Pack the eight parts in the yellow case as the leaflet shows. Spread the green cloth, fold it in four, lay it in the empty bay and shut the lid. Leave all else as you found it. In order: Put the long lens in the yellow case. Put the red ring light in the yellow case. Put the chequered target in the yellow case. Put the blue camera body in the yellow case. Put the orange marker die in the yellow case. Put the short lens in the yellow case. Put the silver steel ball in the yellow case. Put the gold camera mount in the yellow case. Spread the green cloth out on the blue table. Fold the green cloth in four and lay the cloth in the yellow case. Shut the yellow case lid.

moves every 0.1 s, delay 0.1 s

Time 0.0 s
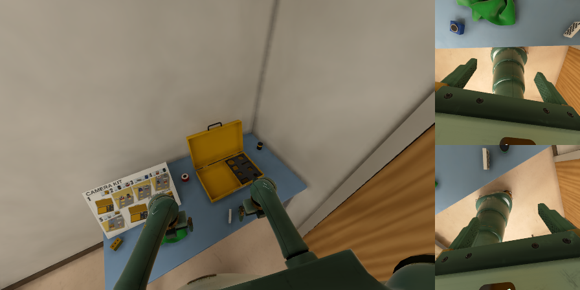C545 R539682322499600500597500523110e558620252 L460677303501600500597499523110e446619232 E486545

hold
E509508
E530525
E550542
E556547
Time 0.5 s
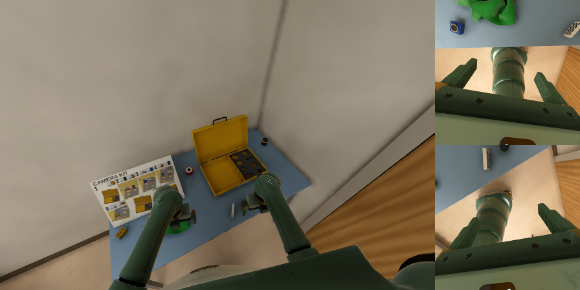C548 R545681320499600500599500517110e559619248 L465676306501600500599499517110e446618236 E490548

E542534
hold
hold
hold
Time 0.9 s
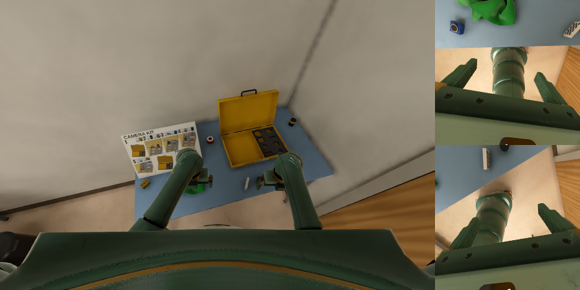C556 R560678312500600500600500500110e561616240 L479673312501600500600499500110e448615246 E500556

hold
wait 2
R501487502503500500500 L492491501503500500500
R501472505507500500500 L482480504505500500500
R501457507511500500500 L472470505508500500500
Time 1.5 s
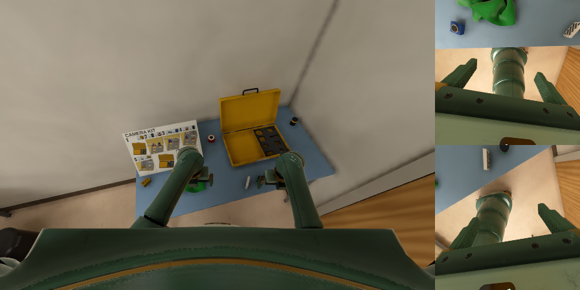C557 R560674313499600503600501499110e561616237 L477670313501600503600499499110e446615244 E500556

R502447508513500500494 L465463506510500500496
R502440510514500500500 L460458507512500501500
R503438511515500499488 L458455509512500501490
R503439511515500499500 L458455510512500501500e478500492
